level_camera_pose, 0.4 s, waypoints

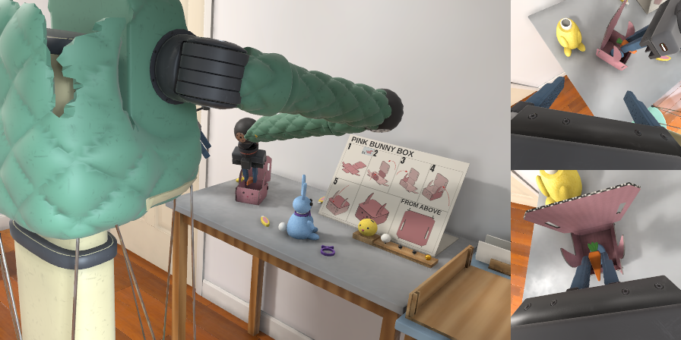R 22 620 1770, 11 92 37, 96 0 -28, 21. L -143 545 1838, 57 82 3, 5 0 -100, 110. Camera 707, 2 32 95, 100 -6 0
R505655693511592537596500472021 L464636709557582503505500400110

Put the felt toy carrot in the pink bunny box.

R507664696511592537596500472018 L464636709557582503505501400110
